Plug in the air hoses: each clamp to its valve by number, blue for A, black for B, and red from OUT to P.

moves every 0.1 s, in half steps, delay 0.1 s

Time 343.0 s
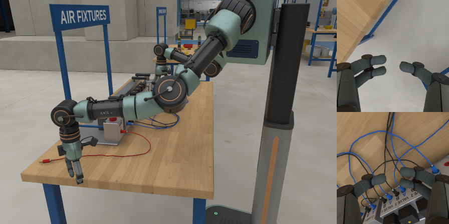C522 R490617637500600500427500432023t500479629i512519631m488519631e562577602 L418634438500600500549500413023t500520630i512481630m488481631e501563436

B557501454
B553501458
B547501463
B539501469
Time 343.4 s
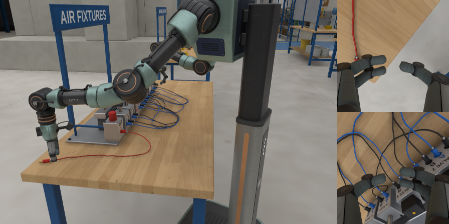C522 R485617659500600500419500442023t500479629i512519631m488519631e552577615 L388634471500600500537500407023t500520630i512481630m488481631e469563458

B529501476
B519501485
B509500493
hold
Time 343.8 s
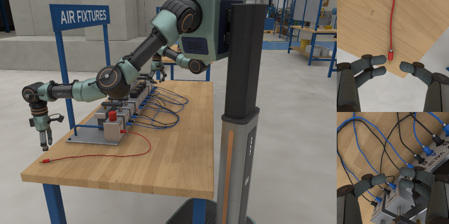C522 R484617670500600500415500447023t500479629i512519631m488519631e547578622 L375635488500600500531500405023t500520630i512481630m488481631e453563472

hold
hold
hold
hold
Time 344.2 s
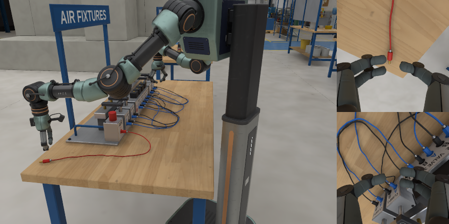C522 R485616669500600500415500447023t500479629i512519631m488519631e546577623 L376634487500600500531500405023t500520630i512481630m488481631e453563473

hold
hold
hold
hold
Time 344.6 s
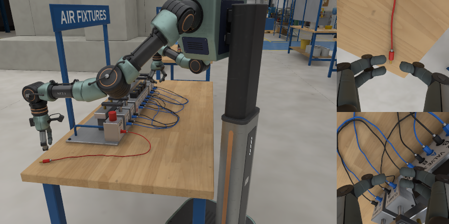C522 R484617669500600500415500447023t500479629i512519631m488519631e546577623 L375634488500600500531500405023t500520630i512481630m488481631e453563473

hold
L500506502500502500500
L500518504500504500500
L498536504500506500500
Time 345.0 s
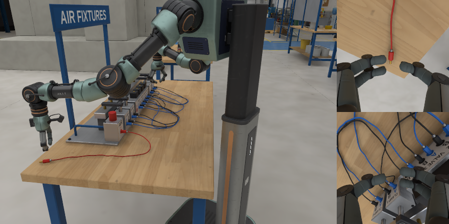C522 R484617669500600500415500447023t500479629i512519631m488519631e546577623 L375635488500600500530500405023t500520630i512481630m488481631e452563474

L496546502500506502500
L496552502500506502500
L498550502
L500538502500502500500
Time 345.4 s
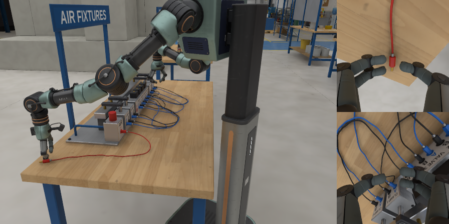C522 R484617669500600500415500447023t500479629i512519631m488519631e546577623 L374646488500600500526500404023t500520630i512481630m488481631e450563480

L502528502
L502516500
L504508500
L504502500
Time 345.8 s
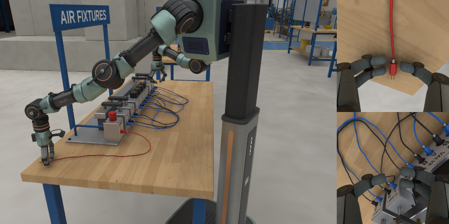C522 R484617669500600500415500447023t500479629i512519631m488519631e546577623 L373652489500600500526500403023t500520630i512481630m488481631e446559487

hold
L504496500
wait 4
L504494498
hold
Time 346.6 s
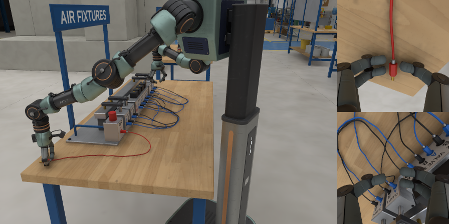C522 R484617669500600500415500447023t500479629i512519631m488519631e546577623 L373652489500600500526500403023t500520630i512481630m488481631e445559488

hold
hold
Lt500495500i500505500m500505500
hold
Lm500505500
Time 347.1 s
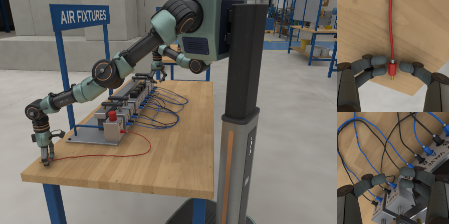C522 R484617669500600500415500447023t500479629i512519631m488519631e546577623 L373652488500600500526500403019t500518630i512483630m488483631e446559487

Lt500497500i500505500m500505500
Lt500497500i500505500m500505500
Lt500497500m500505500
Lt500502500i500505500m500500499
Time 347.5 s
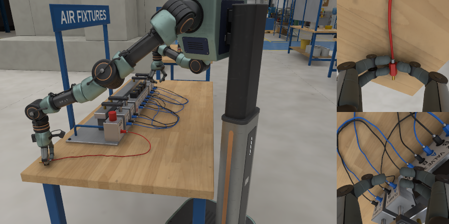C522 R484617669500600500415500447023t500479629i512519631m488519631e546577623 L373652488500600500526500403010t500515630i512488630m488488631e446559487

Lt500500499i500501500m500501499
L506498500t500497498i500502499m500503498
Lt500495498
hold
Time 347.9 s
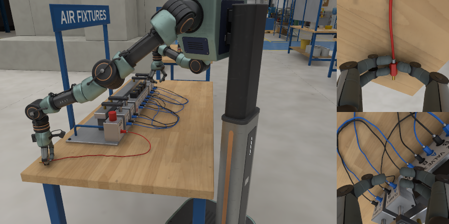C522 R484617669500600500415500447023t500479629i512519631m488519631e546577623 L373652488500600500526500403009t500515629i512490630m488488630e446559487

Lm500503499
Li500502499
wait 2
L504490500
L504480500
L506466500i500502499m500503499
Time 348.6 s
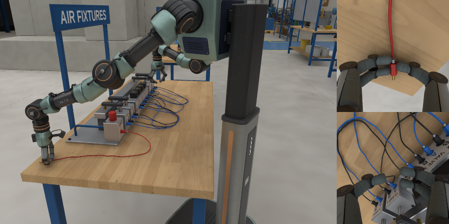C522 R484617669500600500415500447023t500479629i512519631m488519631e546577623 L374652488500600500526500403007t500514629i512490630m488489630e446560486

L510450502i500503499m500504499
L518438503t500496498
L526436505500502500500t500495498m500505498
L544446510500504500500t500494497i500504498m500506497
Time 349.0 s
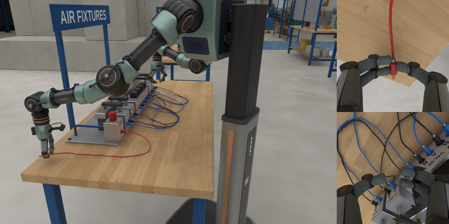C522 R484617669500600500415500447023t500479629i512519631m488519631e546577623 L375643489500600500526500403007t500514630i512491630m488489631e452564478

L563456516500504500500
L581470521500506500500t500493497i500505498m500507497
L593478525502508500500
L599482526502510500500t500492496i500506497m500508496
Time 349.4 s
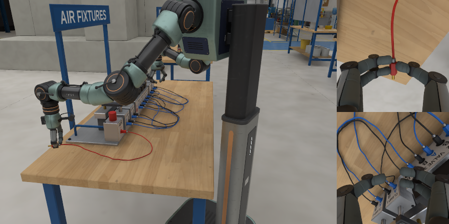C522 R484617669500600500415500447023t500479629i512519631m488519631e546577623 L386634492499600499523499403006t500513630i512491630m488489631e461566464

L599482526500508500500
L599484526500508498500t500491494i500507496m500509495
L597484525502508498500
L599484524502508500500t500490494m500510495
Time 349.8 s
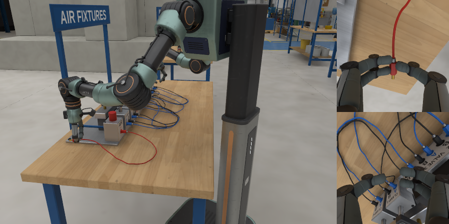C522 R484617669500600500415500447023t500479629i512519631m488519631e546577623 L407631497499600499517499401006t500513630i512491631m488489631e472565451

L599484524500508500500
L599484524500510498500t500489493i500508495m500511494
L597484525500510498500
L593486529502508500500
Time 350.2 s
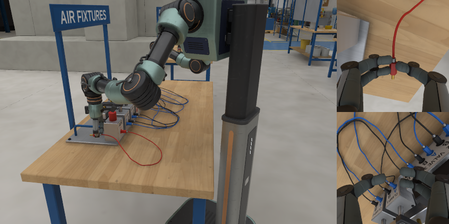C522 R484617669500600500415500447023t500479629i512519631m488519631e546577623 L427628502499600500510500401006t500513630i512491631m488490631e479562443

L591488533502508500500t500487492i500509495m500512493
L582494545500512498500
L570500560500514498500t500487491i500510494m500513492
L559504570500516500500
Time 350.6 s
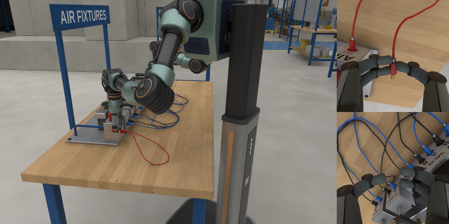C522 R484617669500600500415500447023t500479629i512519631m488519631e546577623 L445626509499600500503500400005t500513630i512491630m488490631e491568444

L551506570500516500500t500486490m500514491
L547508574500516500500
L547510576500516500500t500485490i500511494
L542508565498514500500
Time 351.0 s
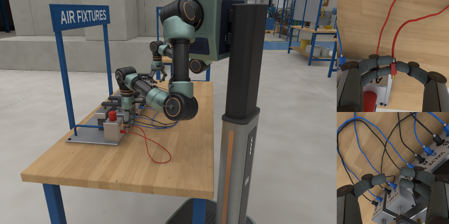C522 R484617669500600500415500447023t500479629i512519631m488519631e546577623 L456628524500600501492501400005t500513630i512491630m488490631e513586470

L532504547498512500500t500484489i500512493m500515490
L517502525
L506500508t500483488m500516489
hold
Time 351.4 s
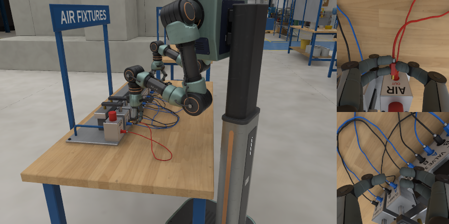C522 R484617670500600500415500447023t500479629i512519631m488519631e546577623 L463629535500600499484499401005t500513630i512492631m488490631e528588493

Lt500482487i500513492m500517489
hold
hold
L502500500t500481486i500514491m500518488
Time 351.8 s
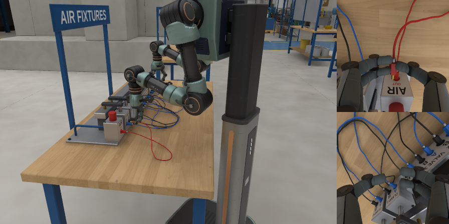C522 R484617669500600500415500447023t500479629i512519631m488519631e546577623 L463629535500600500484500401005t500513630i512492631m488490631e528588493

L500502500
Lt500480485i500515491m500519487
L498500498
hold
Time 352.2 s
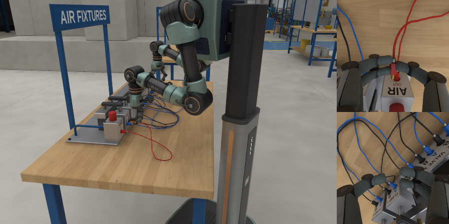C522 R484617669500600500415500447023t500479629i512519631m488519631e546577623 L463629535500600500484500401005t500513630i512492631m488490631e528588493

Lt500479484i500516490m500520486
hold
B502496500
Lt500478483i500517489m500521485 B507486500
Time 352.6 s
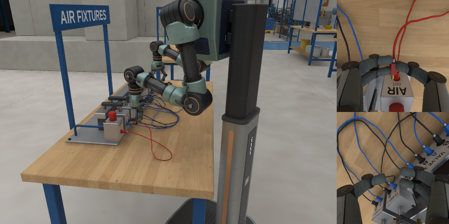C522 R484617669500600500415500447023t500479629i512519631m488519631e546577623 L462629535500600500484500401005t500513630i512492631m488490631e528588493

B513474500
Lt500477481i500518488m500521484 B519462500
B523454500
B527446500
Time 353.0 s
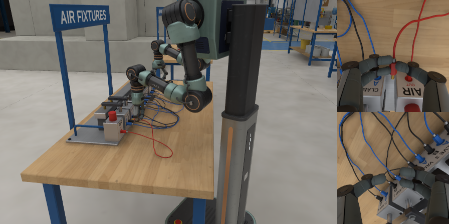C522 R486617681500600501415500447023t500479629i512519631m488519631e548577633 L464630547500600500484500401005t500513630i512492631m488490631e529588503

Lt500476480i500519487m500522483 B529442501
B530441501
B529443500
Lt500475479i500520486m500523482 B528444500
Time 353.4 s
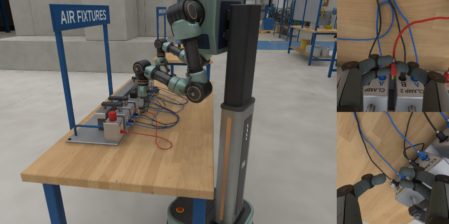C522 R490617709500600500415500447023t500479629i512519631m488519631e552577659 L469629575500600500484499401005t500513631i512492631m488490631e534588529

B524451500
L502498496 B521457500
B516467500
B510479500
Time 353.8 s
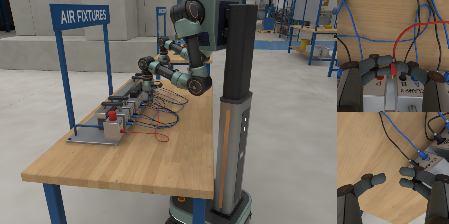C522 R494617731500600500415500447023t500479629i512519631m488519631e556577682 L473629597500600499484499401005t500512631i512492631m488490631e538588552

B505491500
hold
hold
hold
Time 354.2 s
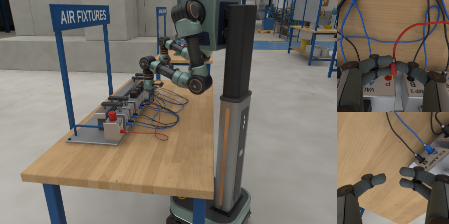C522 R495617735500600500415500447023t500479629i512519631m488519631e557577688 L473629600500600500484499401005t500512631i512492631m488490631e539588558

hold
hold
hold
hold
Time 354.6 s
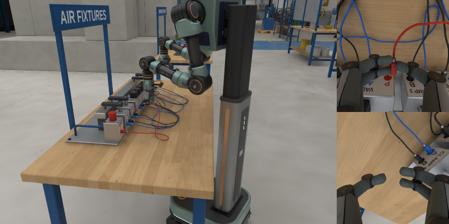C522 R495617735500600500415500447023t500479629i512519631m488519631e557577688 L473629600500600500484500401005t500512631i512492631m488490631e539588558

hold
hold
hold
hold
